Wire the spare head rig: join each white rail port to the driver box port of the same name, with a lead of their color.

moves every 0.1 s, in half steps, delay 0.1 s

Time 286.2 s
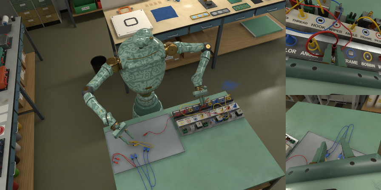C551 R444854435565557450439500421040e367819522 L590900536522565427404500472011e602831635

L491466525
L486446533499498503500
L479428529498494513500
L468412508496488530500
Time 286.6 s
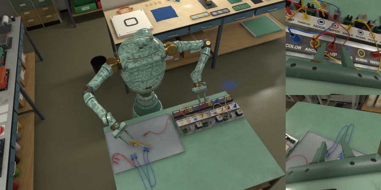C551 R444854435565557450439500421040e367819522 L587892541521565427404498471040e602824638

L457404484495482546500
L444412460496476561500
L430426442497472570500
L418450433501472574500
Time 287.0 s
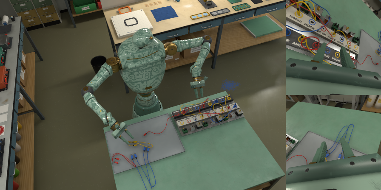C551 R444854435565557450439500421040e367819522 L577873536508567427417464458040e602817641

L414468428505470577500e503570421
L415482427509468577500
L415490430511468576500
L416496432516468576500
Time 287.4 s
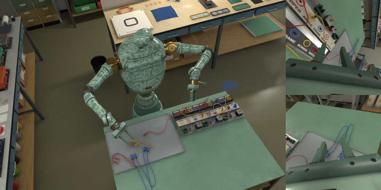C551 R444854435565557450439500421040e367819522 L560867521486569429459431441040e603830626

L418498433519468574500
L418498433525470573500
L417498434529470571500
L415498430533470569500
